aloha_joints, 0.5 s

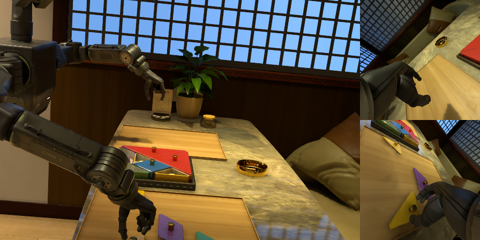R joints 94 83 -115 83 129 -48 -67, 464 -469 51, 0 0 -100, 70 72 0, 38, tips 13 14 104, 20 64 105, 5 64 105, -9 33 55, -18 33 50. L joints 114 91 -108 122 69 -60 37, 471 380 201, 10 0 -99, -99 0 -10, 25, tips 12 -13 104, 13 -66 105, 5 -37 62, -8 -34 55, -18 -33 50. Torso joints 628. Base. Camera 504 -1380 539, 4 97 -23, 99 -2 10
[1.995, 1.595, -1.885, 2.137, 1.196, -1.041, 0.646, 0.31, 0.012, -0.013, 0.104, 0.013, -0.066, 0.105, 0.005, -0.037, 0.062, -0.008, -0.034, 0.055, -0.018, -0.033, 0.050, 1.636, 1.456, -2.000, 1.446, 2.256, -0.844, -1.161, 0.47, 0.013, 0.014, 0.104, 0.020, 0.064, 0.105, 0.005, 0.064, 0.105, -0.009, 0.033, 0.055, -0.018, 0.033, 0.050, 0.628, 0.000, 0.000, 0.000]

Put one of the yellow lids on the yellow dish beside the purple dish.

[1.994, 1.595, -1.885, 2.136, 1.196, -1.041, 0.646, 0.31, 0.013, -0.014, 0.104, 0.013, -0.066, 0.105, 0.005, -0.037, 0.062, -0.008, -0.034, 0.055, -0.018, -0.033, 0.050, 1.577, 1.436, -2.009, 1.431, 2.300, -0.779, -1.210, 0.28, 0.013, 0.019, 0.104, 0.020, 0.054, 0.105, 0.005, 0.054, 0.105, -0.009, 0.034, 0.055, -0.018, 0.033, 0.050, 0.628, 0.000, 0.000, 0.000]
